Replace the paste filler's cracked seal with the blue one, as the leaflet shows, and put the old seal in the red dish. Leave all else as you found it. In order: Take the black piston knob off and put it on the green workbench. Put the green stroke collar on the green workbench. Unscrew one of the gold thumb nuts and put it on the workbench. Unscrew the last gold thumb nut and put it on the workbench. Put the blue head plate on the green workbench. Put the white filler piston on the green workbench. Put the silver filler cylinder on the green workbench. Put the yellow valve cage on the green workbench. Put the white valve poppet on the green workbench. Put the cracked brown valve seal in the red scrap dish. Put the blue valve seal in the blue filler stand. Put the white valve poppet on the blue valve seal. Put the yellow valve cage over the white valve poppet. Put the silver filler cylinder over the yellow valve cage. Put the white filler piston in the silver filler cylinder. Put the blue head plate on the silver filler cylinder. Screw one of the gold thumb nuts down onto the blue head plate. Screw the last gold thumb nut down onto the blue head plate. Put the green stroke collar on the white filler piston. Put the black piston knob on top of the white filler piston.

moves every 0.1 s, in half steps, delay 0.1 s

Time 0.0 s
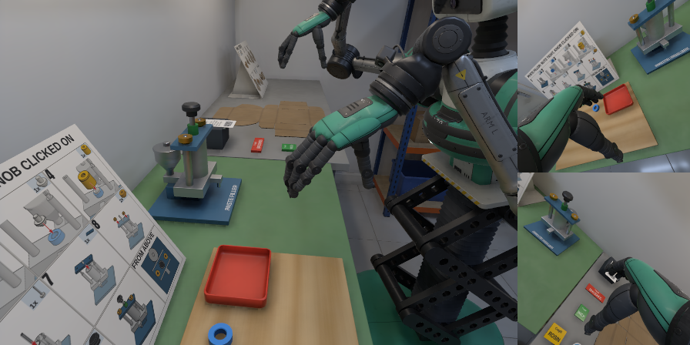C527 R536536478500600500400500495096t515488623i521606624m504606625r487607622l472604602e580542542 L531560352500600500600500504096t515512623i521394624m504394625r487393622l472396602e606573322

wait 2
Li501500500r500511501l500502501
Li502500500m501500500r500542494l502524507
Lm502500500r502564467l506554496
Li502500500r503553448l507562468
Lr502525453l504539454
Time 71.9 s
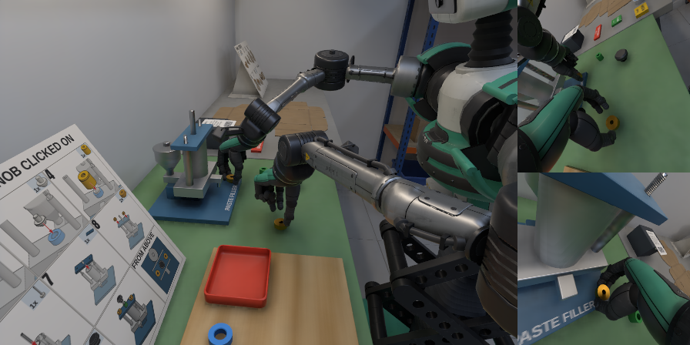C527 R487602431500600501438500578022t515529624i524565625m506567625r490542556l478542551e554540478 L518599387503600501532500405042t515481624i524425625m507425625r490460566l479461559e554540286

R501506501t500505499i499498499m500497499 Lt500509500i500491500m500491500
R501504501t500499500i500501500m500501500r500499500 Lt500513500i500488500m500488500
Rt500499500i500501500m500501500
Rt500498500i500501500m500502500
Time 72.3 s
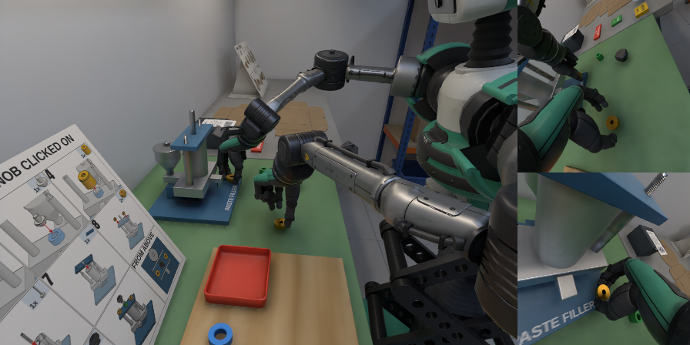C527 R487602431500600500438500578024t515528624i524566625m506568625r490543556l478542551e554540478 L518600387503600501532500405057t515489624i524417625m507417625r490460566l479461559e554540286

Rt500497500i500502500m500502500
R501502499t500493500i500506500m500506500r500500501l500499501
R501488499t500489501i500509500m500508500r500499502
R501470501t500488501i499509500m501508500r500499506l500499504 L500496500
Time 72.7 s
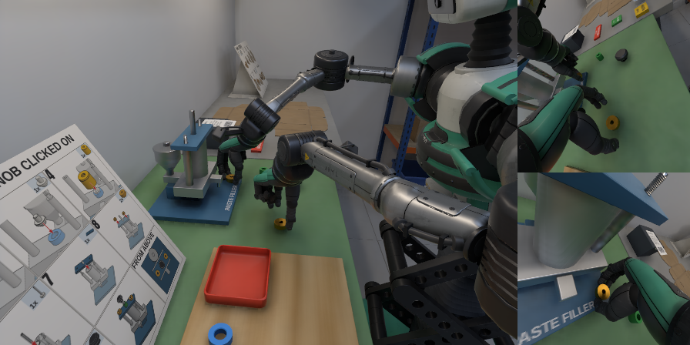C527 R487603431500600501438499578028t515527623i524569625m506570625r490542556l478542551e554540478 L518600387503600501532500405067t515495624i524412625m507412625r490460566l479461559e554540286

R501442504t500494501i500504500m501503500r500499504l501497505 L500482500
R503420509t500499500i500500501m500499500l501498506 L500464500
R504406518t500502500m500498500r499501504 L497438503
R506402530500498500500i500499500l500501503 L493414507
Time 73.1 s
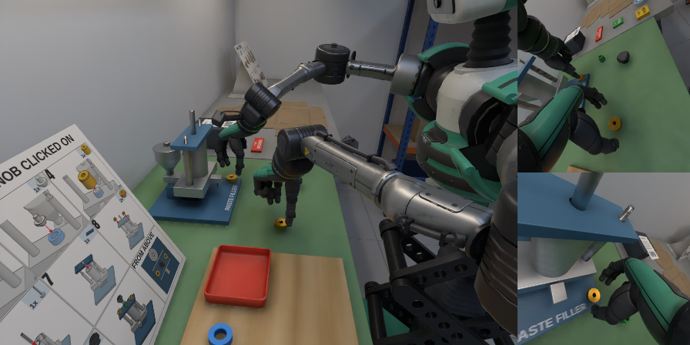C527 R488592432500600501438499578045t515516624i524577625m506577625r490541561l479539556e555534479 L518596387503600501532500405067t515495624i524412625m507412625r490460566l479461559e555539286

R509404541499488499500l500500502 L483402511e488466511
R510410551499478499500r500500502 L473400515500498500500
R511418564500470500500 L469414519500490500500
R514426572500466500500r500499501 L467430521500480500500
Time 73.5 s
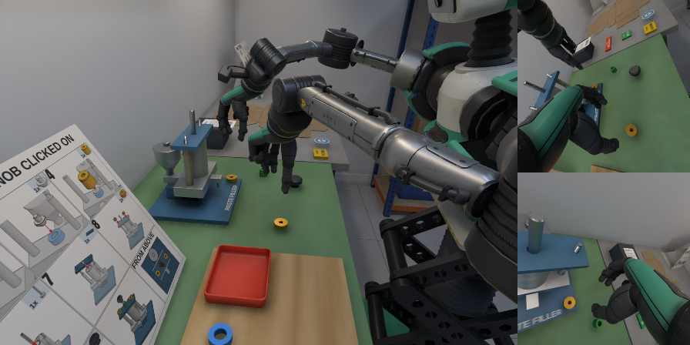C527 R489571440500600500431500573042t515518624i524575625m506576625r490541565l478539559e561525488 L514576389502600501532500405067t515495624i524412625m507412625r490460566l479461559e552533288

R515432580499466499500r500499501 L464442521500470500500
R515436582500466500500 L464448521499464501500
R517442587500466500500 L461454523500462503500
R517442587500468500500 L457458525501462501500e481464532
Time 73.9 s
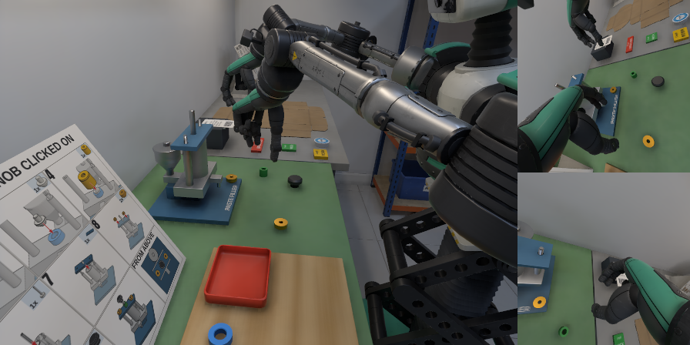C527 R492556456500600500415500553042t515518624i524575625m506576625r490540566l478539559e574522503 L506563394502600501551500414067t515495624i524412625m507412625r490460566l479461559e548527294

R515446582499470499500 L453460526501464501500
R513452574500472500500 L450462529500464503500
R509464555500480500500 L447464531500462503500
R506476535501488499500 L446466530500462503500
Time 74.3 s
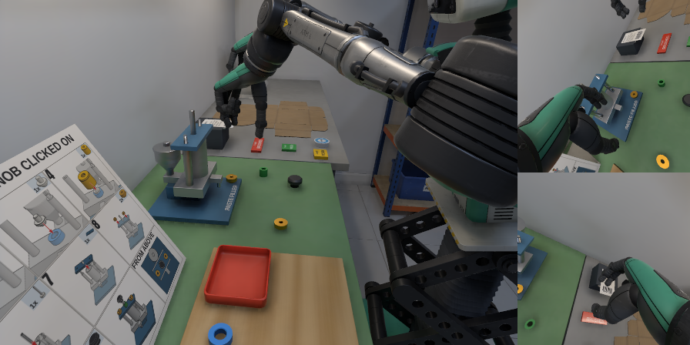C527 R496545474500600500405500532042t515518624i524575625m506576625r490540566l478539559e586523513 L496554400501600501572501431067t515495624i524412625m507412625r490460566l479461559e543520303

R504488516501494499500 L446466530500464503500
R503496506500498500500 L446470530499464501500e482466562
L447474529500462503500e486468561
R500500500 L451480527500462503500e487474562
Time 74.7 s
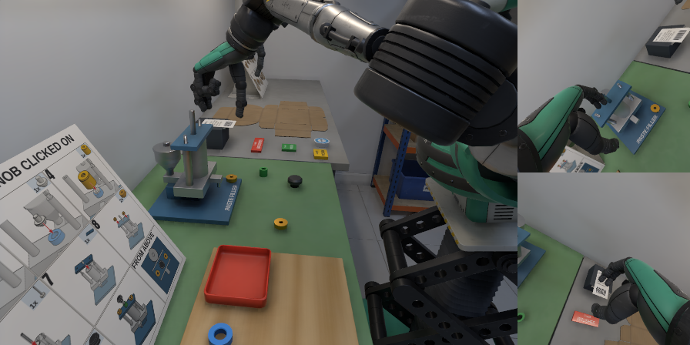C527 R496542478500600500404500527042t515518624i524575625m506576625r490540566l478539559e589523514 L484547406500600501589501454067t515495624i524412625m507412625r490460566l479461559e538513316

L459492523501464501500e488482559
L463500522500466503500
L467508518500472503500
L471522516499478501500
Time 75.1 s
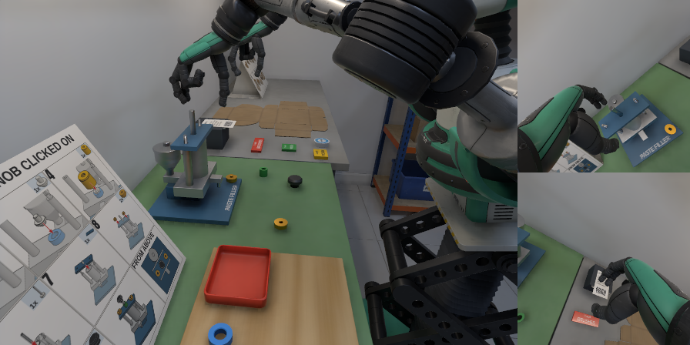C527 R496542479500600500404500527042t515518624i524575625m506576625r490540566l478539559e589523514 L475545412498600501598502479067t515495624i524412625m507412625r490460566l479461559e535509328

L473548515500488500500
L477570514
L484570507
L494556503e494514500
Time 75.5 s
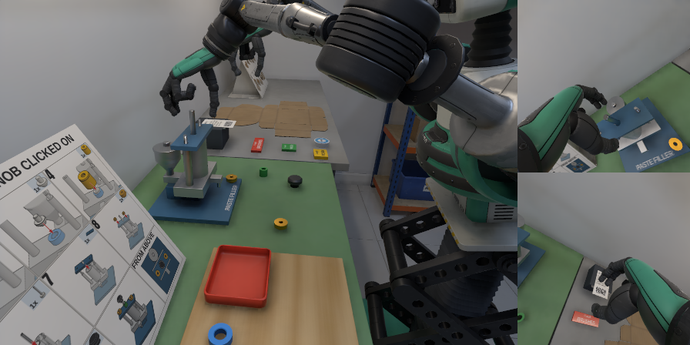C527 R496542479500600500404500527042t515518624i524575625m506576625r490540566l478539559e589523514 L469554415498600500599502490067t515495624i524412625m507412625r490460566l479461559e532512335

L500542500
L503530500
L500516500
L500506500
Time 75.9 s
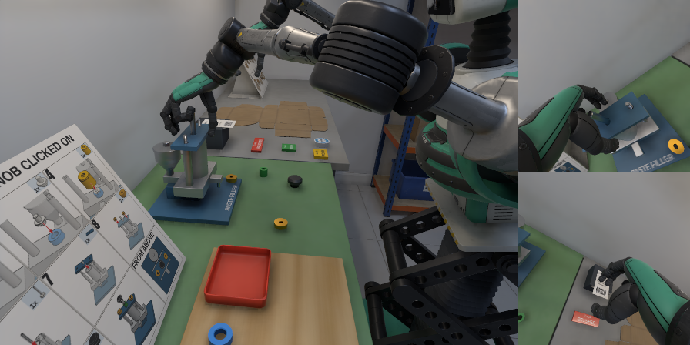C527 R496542479500600500404500527042t515518624i524575625m506576625r490540566l478539559e589523514 L468565415498600500599502490067t515495624i524412625m507412625r490460566l479461559e531515335

hold
hold
L503502500
L504504499
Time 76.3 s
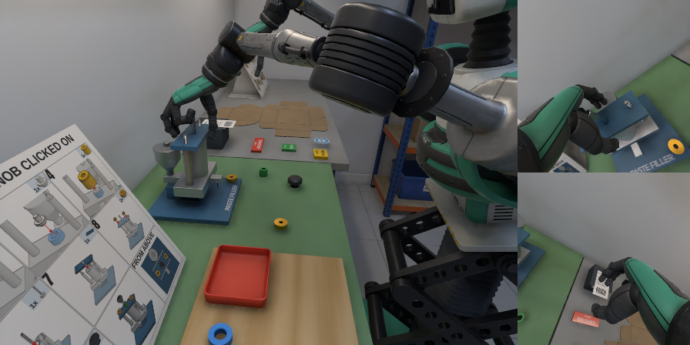C527 R496542479500600500404500527042t515518624i524575625m506576625r490540566l478539559e589523514 L468565415498600500599502489067t515495624i524412625m507412625r490460566l479461559e531515335

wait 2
L500500500
hold
Lt500495500i500504500m500503500
L500498500t500493500i500506500m500505500
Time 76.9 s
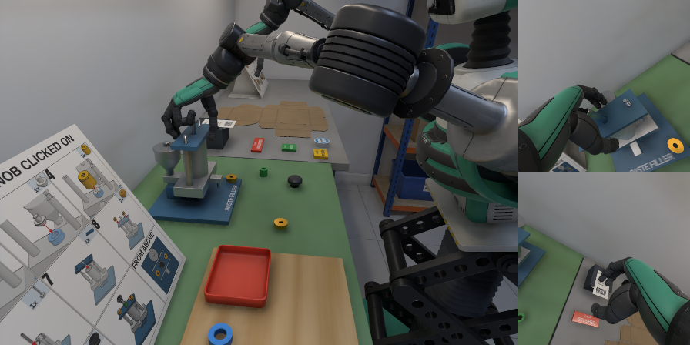C527 R496542479500600500404500527042t515518624i524575625m506576625r490540566l478539559e589523514 L468566415498600501599502490067t515495624i524412625m507412625r490460566l479461559e531516334

hold
Lt500495500i500505500m500505500
Lt500496500i500505500m500505500
Lt500496500m500505500
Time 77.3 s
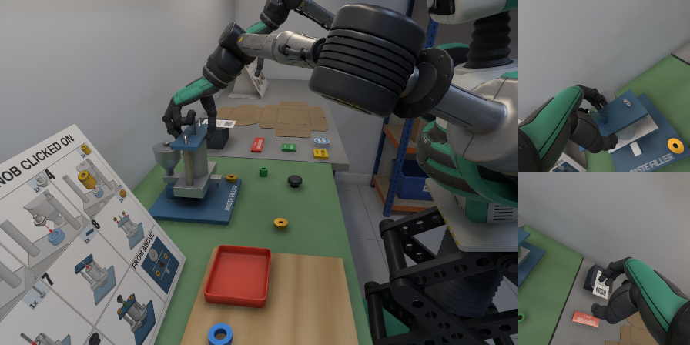C527 R496542479500600500404500527042t515518624i524575625m506576625r490540566l478539559e589523514 L468566415498600501599502489054t515488624i524419625m507418625r490460566l479461559e531516334

Lt500490500i499505500r500499499l500500499
Lt501479497i499509499m499508498r500500497l500500497
L503498500t502470494i498513498m499512497l501500497
L501488499i499514498r500500497
L500476500t502470493i499517497m500515496r500500497l501499498
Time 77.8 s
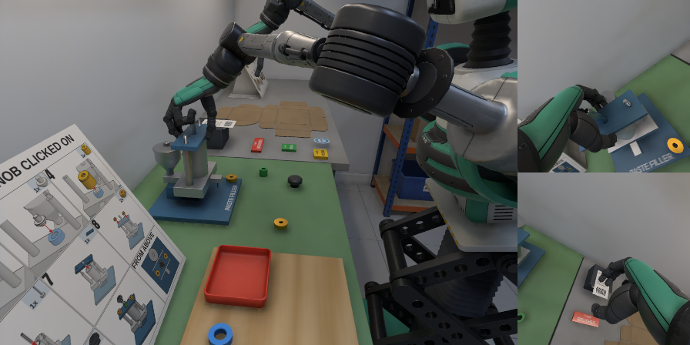C527 R496542479500600500404500527042t515518624i524575625m506576625r490540566l478539559e589523514 L468566415498600500599502489050t515485624i524420625m506420625r490460563l479461557e531516334

L500458500l501499498
L501448499t502471494i499516498m500514497r500500497l500500498
L501442499t502474494i498514498m499513497r500500497l500500498
L503446500t502477496i498512499m499511498l500500498
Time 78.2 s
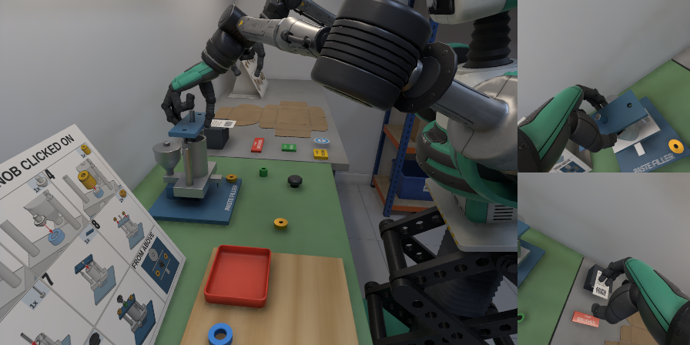C527 R496542479500600500404500527042t515518624i524575625m506576625r490540566l478539559e589523514 L468557415498600501599502490050t515486625i524421625m507420625r490460560l479460554e532514335

L501452501t502482497i499510499m499508498r500499498l500499498e508480506
L500462500t502485498i499508499m500507499l500499498e507482507
L500476497t501487498m500506499r500499499
L501494499t501486498r499499499
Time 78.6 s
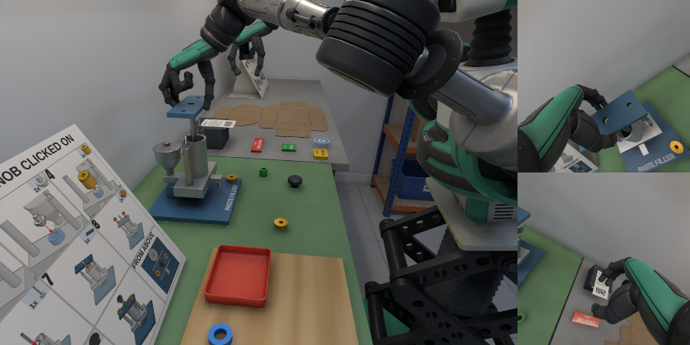C527 R496542479500600500404500527042t515518624i524575625m506576625r490540566l478539559e589523514 L468548415498600501599503490051t515486625i524420625m506420625r490459557l478459552e533510336

Lt501481497i499510499m500509498l500499499
Lt501474495i499514498m500512497r499499499
L503494500t502470494i499516498m500514497r500498499
L503482500
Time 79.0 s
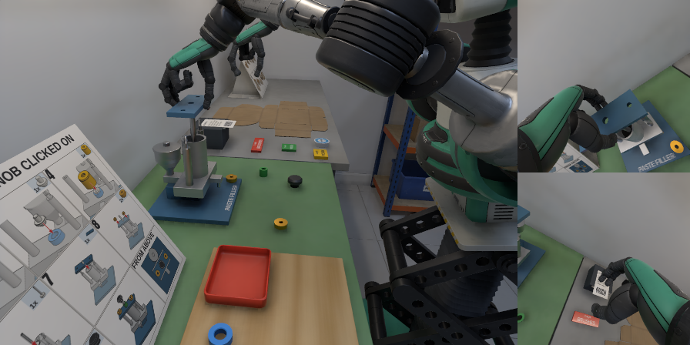C527 R496542479500600500404500527042t515518624i524575625m506576625r490540566l478539559e589523514 L468548415498600500599502489050t515486624i523420625m507420625r490458556l478458551e533510336

L504468499t502472494i499514498m499513497
L511468495500504500500t502475495i499513498m499511497
L520476489500512500500t501479496i499511498m499510498
L531496481500522500500t501481497i499510499m500508498
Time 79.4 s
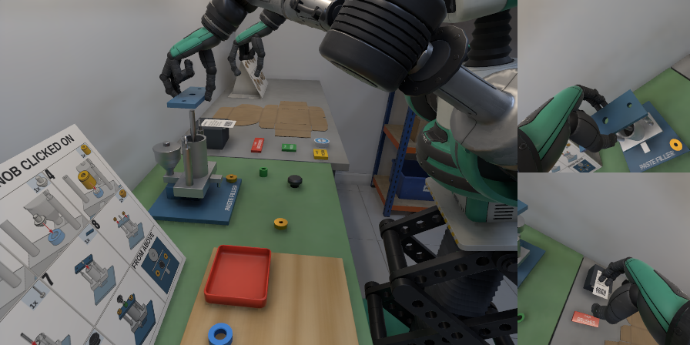C527 R496542479500600500404500527042t515518624i524575625m506576625r490540566l478539559e589523514 L470543415498600500599502487050t515486625i524421626m506420625r490457556l478458551e534508336

L541512477500530500500t501483497i499509499
L549526473500534500500m500507498e514514428
L554532470500536500500t501482497m500508498
L556536469500536500500t501478496i499512498m500510498
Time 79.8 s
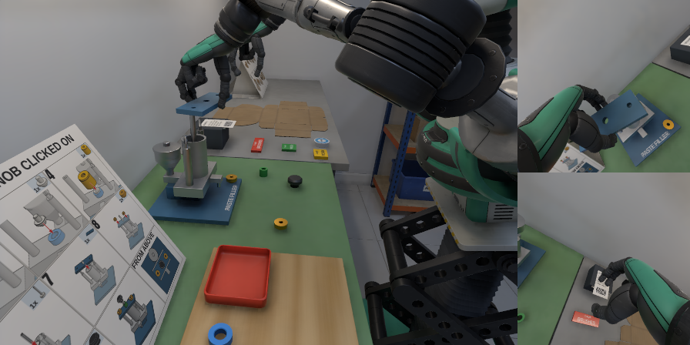C527 R496542478500600500404500527042t515518624i524575625m506576625r490540566l478539559e589523514 L479547409497600501594503465051t515486624i524420625m506420625r490457556l478458551e536510324

L556536469500536500500t502473494i499514498m500512497
L556536469500536500500t502471494i499515498m499513497
L556536469500538500500t502472494i499514498
L556536469500538497500t502473494m499512497
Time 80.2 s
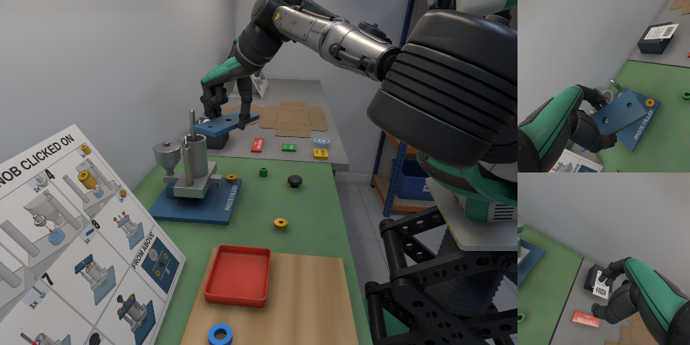C527 R496542479500600500404500527042t515518624i524575625m506576625r490540566l478539559e589523514 L491555403497600502581504441050t515486624i524421625m506420625r490457556l478458551e540517309

L554536470499536499500t502475495i499513498m500511497e529526450
L553538471499536499500t502478496i499512499m500510498
L550540474500536500500t501480497i499511499m500509498
L546542475501536499500t501482497i499510499m500508498
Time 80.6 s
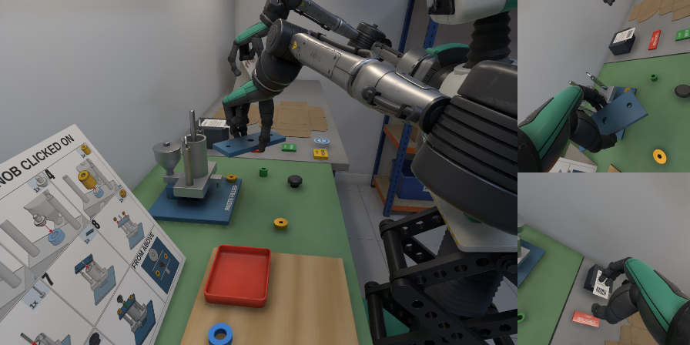C527 R496542479500600500404500527042t515518624i524575625m506576625r490540566l478539559e589523514 L504564396498600502559503419050t515486624i524420626m506420625r490457556l478458551e547526295

L541546477499538499500t501483498i499509499
L537548478499538499500t501484498m500507499
L534554481499534499500t501482498m500508499
L534568481500522500500t502479496i499511498m499509498
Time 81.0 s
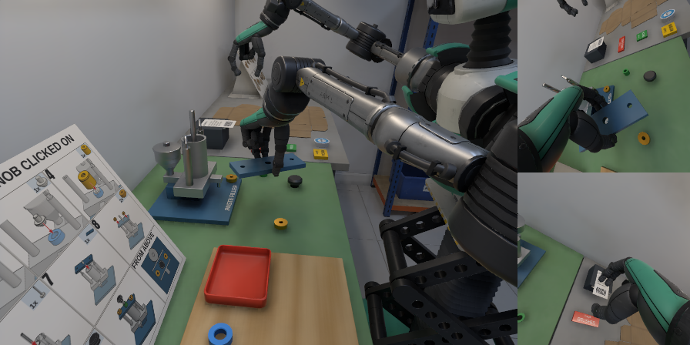C527 R496542478500600500404500527042t515518624i524575625m506576625r490540566l478539559e589523514 L511574392499600503538503408051t515486624i524420626m507420625r490457556l478458551e551531290

L531584481500510500500t502478496m499510498e525528476
L527592485e517522486
L519590490e510520490
L511574495500502500500t501477496i499512499m500511498e501520499
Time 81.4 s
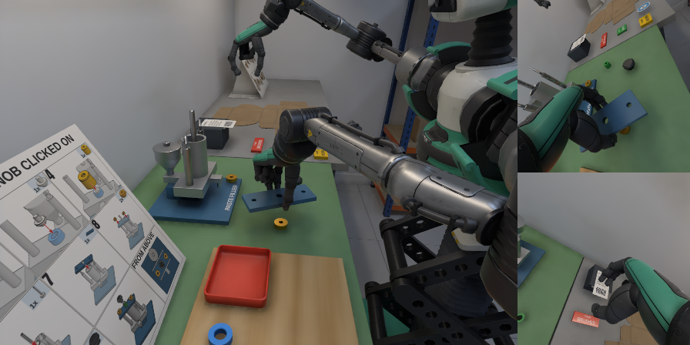C527 R496541478500600500404500527042t515518624i524575625m506576625r490540566l478539559e589523514 L517592388499600503531503405050t515486624i523420625m506420625r490457556l478458551e555537286

L506554497t501476495e497514503
L500534500500500500500m500511497
L500524500
L501512499t501478496m500510497
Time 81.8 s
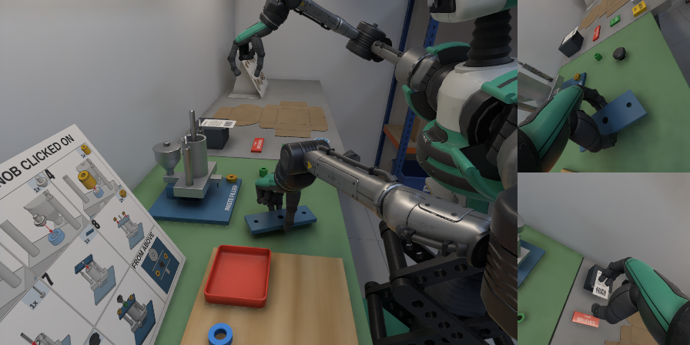C527 R496542479500600500404500527042t515518624i524575625m506576625r490540566l478539559e589523514 L518603388500600503530503405050t515486624i523420626m506420625r490457556l478458551e555540286

Lt501479497i500511499m500509498
Lt502480497
hold
L501506499t501485498i499508499m500507499
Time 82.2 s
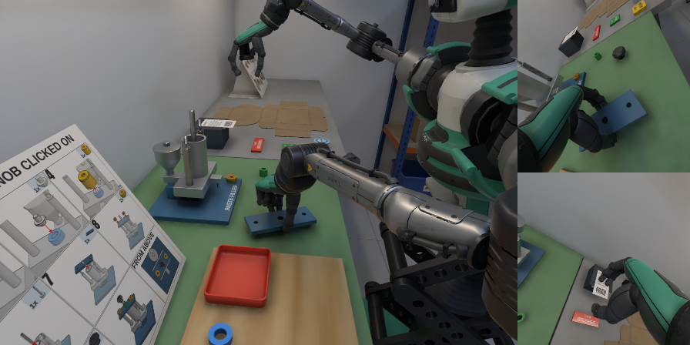C527 R496542479500600500404500527042t515518624i524575625m506576625r490540566l478539559e589523514 L518603388499600503531503405051t515486624i524420626m506420625r490457556l478458551e555540286

L501504499t500495500i499503500m500502500
Lt500501500i500499500m500499500
Lt500501500i500499500m500499500
L501502499t500502500i500498500m500498500
Lt500502500i500498500m500498500
L501496499t500506500i500494500m500494500r500501501l500501501
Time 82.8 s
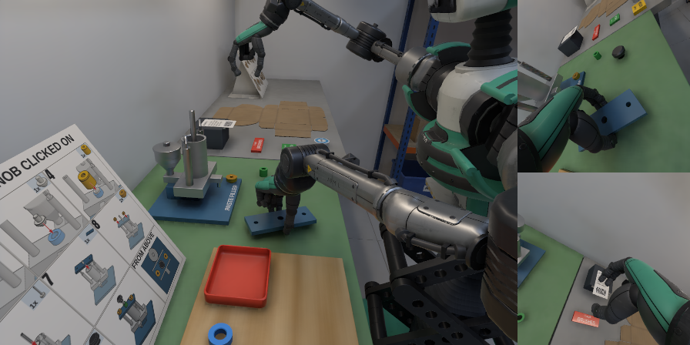C527 R496542479500600500404500527042t515518624i524575625m506576625r490540566l478539559e589523514 L518604388499600503531503405055t515488624i524418626m507418625r490457556l478458551e555540286

L500484500t500507500i500493500m500493500r500500503l500500503
L500472500i500495500m500495500r500501504l500501503
L501468501t500502500r500503504l501502506
L500470500r500502506l501502504
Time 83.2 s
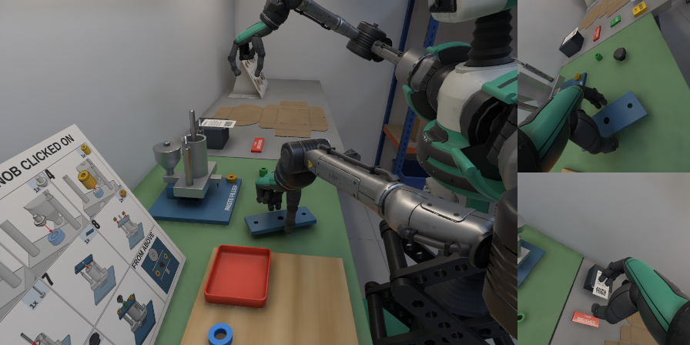C527 R496542478500600500404500527042t515518624i524575625m506576625r490540566l478539559e589523514 L518601388500600503531503405068t514494624i524411626m507411625r490457559l478458553e555540285

L500480500r500500504l500500503
Lr500500504l500500502
hold
Ll501501502
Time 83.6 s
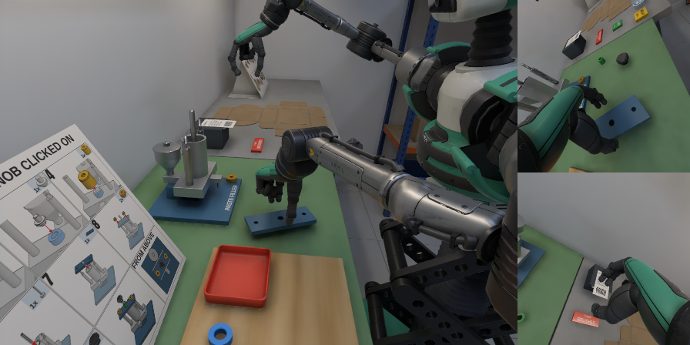C527 R496542478500600500404500527042t515518624i524575625m506576625r490540566l478539559e589523514 L518597388499600503530503405068t514495624i524411626m507411625r490459565l478460558e556539285

Lr500500501
Lt501502500i499498500m499506499
Lt500507500i496492500m498522491
Lt500513500i493486499m499541469
Lt500515499i493486498m500536458
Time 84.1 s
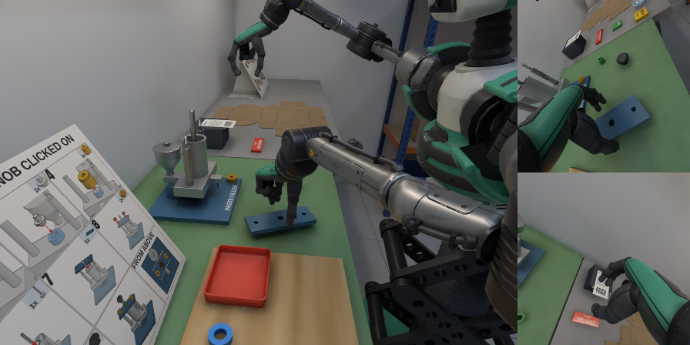C527 R496542478500600500404500527042t515518624i524575625m506576625r490540566l478539559e589523514 L518597388499600503530503405067t515499625i522406626m505426620r490460566l479461559e556539285

Lt501511498i495491498m502522460
hold
hold
Lt500501500m500500497
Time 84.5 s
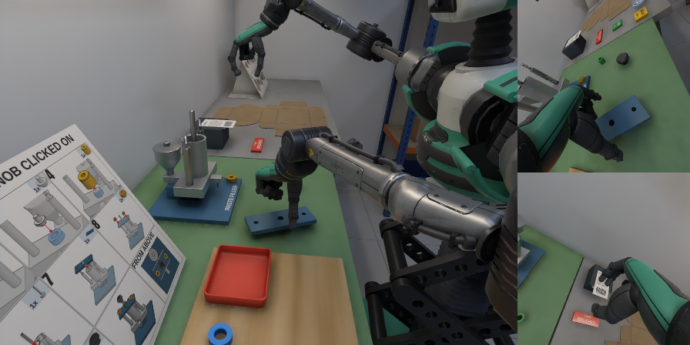C527 R496542478500600500404500527042t515518624i524575625m506576625r490540566l478539559e589523514 L518597388499600503530503405071t515512623i515394624m506456576r490460566l479461559e556539285

Lm500500499
hold
L500496500t500492502i500503501
L500484500t500488502i500508502
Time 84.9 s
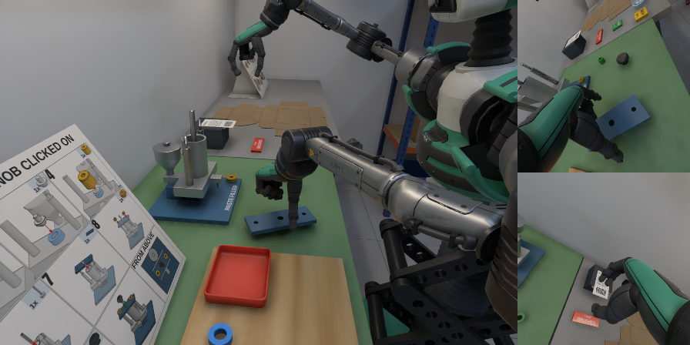C527 R496542478500600500404500527042t515518624i524575625m506576625r490540566l478539559e589523514 L518597388500600503530503405072t515512623i515394624m506456574r490460566l479461559e556539285

L499466501t500489501i500511502
L493440504t500489500i500512501
L486418508500498500500t500491500i500511500
L477414514500492500500t500490500i500510500e483470517
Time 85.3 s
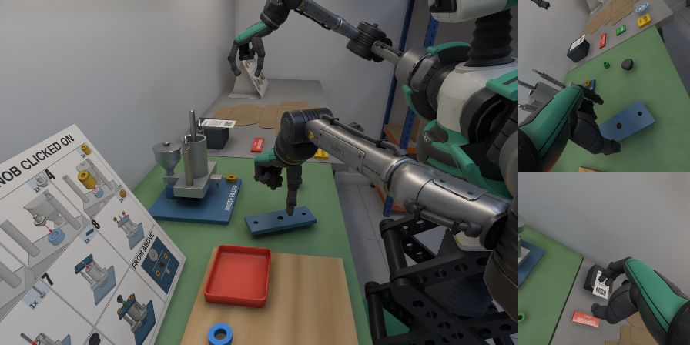C527 R496542478500600500404500527042t515518624i524575625m506576625r490540566l478539559e589523514 L517587388499600503531503405051t515498625i515408626m506456574r490460566l479461559e556537285

L470422518500486500500t500488500i500510500e478466521
L464434521500476500500t500490500i500511500
L463446522501468499500t500491500i500510500
L460454522500464500500t500491500i500511500
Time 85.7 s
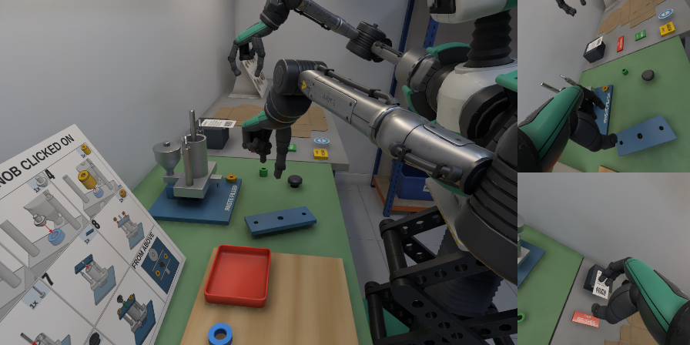C527 R496542479500600500404500527042t515518624i524575625m506576625r490540566l478539559e589523514 L510572392499600503543503410032t515485625i515421626m506456574r490460566l479461559e552531289

L456456523501462501500t500491500i500506500
L451458527501462501500t500496500i500506500
L448462530500464500500t500496500i500504500
L447464531500464500500t500497499i500506499e472462549
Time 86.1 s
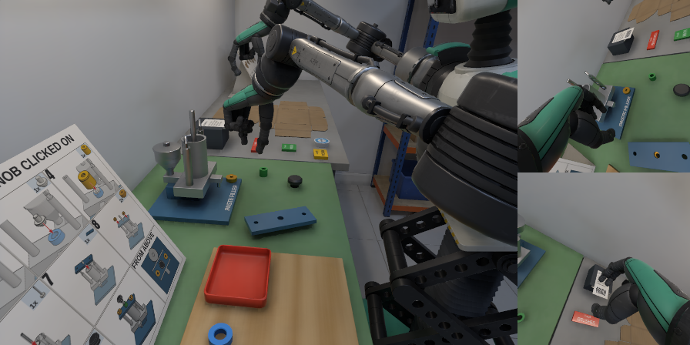C527 R496542478500600500404500527042t515518624i524575625m506576625r490540566l478539559e589523514 L500563398498600503567503425019t515477625i516429626m506456574r490460566l479461559e546525296

L446464530501464501500t501487497i501515496m500500497r500500498l500500498
L446464530500462503500t500499500i499500500m499500500r500500501l500500501
L446464530500462503500r500500501l500500501
L446464530499464501500m500500502r500500501l500500501
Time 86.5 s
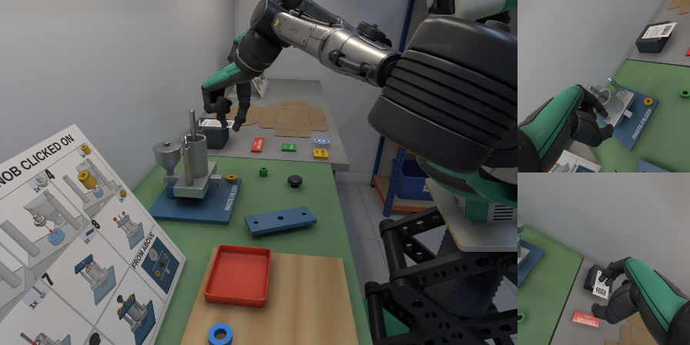C527 R496542478500600500404500527042t515518624i524575625m506576625r490540566l478539559e589523514 L487554405497600502586503450011t515472624i515435625m506456574r490460566l479461560e538516311

L446464530500464500500
L447466531501464501500i500499500e484470570
L448468530501464501500e489470572
L456476526500468503500
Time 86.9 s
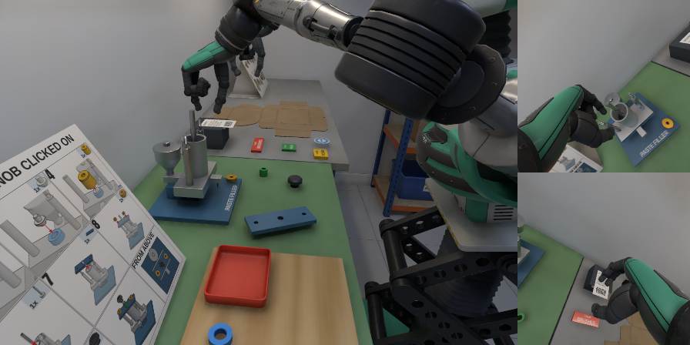C527 R496542479500600500404500527042t515518624i524575625m506576625r490540566l478539559e589523514 L476548411497600501596503471015t515475625i515432626m506456575r490460566l478461560e535512322

L466488519499472501500
L476502512499482501500
L483514508500490500500
L490528504
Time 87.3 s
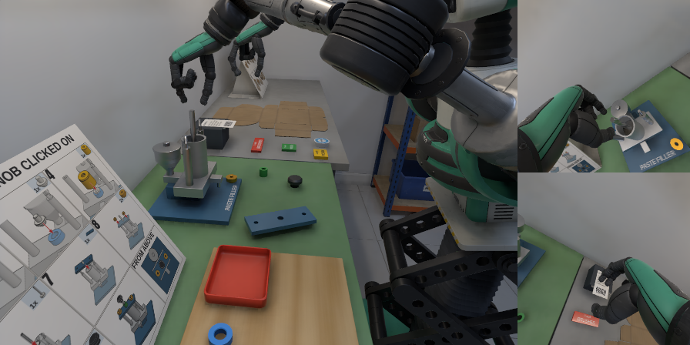C527 R496542479500600500404500527042t515518624i524575625m506576625r490540566l478539559e589523514 L469546415497600500599503489015t515475625i515432626m506456575r490460566l478461560e533509335

L496538501
L500538500
L500530500
L500518500
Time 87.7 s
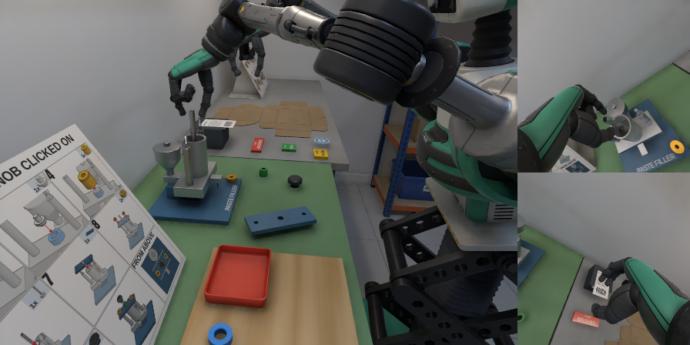C527 R496542478500600500404500527042t515518624i524575625m506576625r490540566l478539559e589523514 L468553415497600500599503489015t515475625i515432626m506456575r490460566l478461560e532512335

hold
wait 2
Lt500494500i500506500
L501496501
Lt500494500i500506500
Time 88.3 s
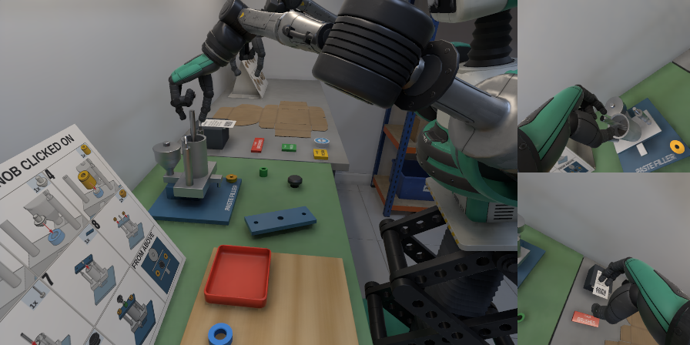C527 R496542479500600500404500527042t515518624i524575625m506576625r490540566l478539559e589523514 L468555415497600500599503489014t515474625i515433626m506456575r490460566l478461560e532513335

Lt500494500i501506500
L501500499t500495500i501506500
Lt500495500i501505500
Lt500497499i500504499m500500499
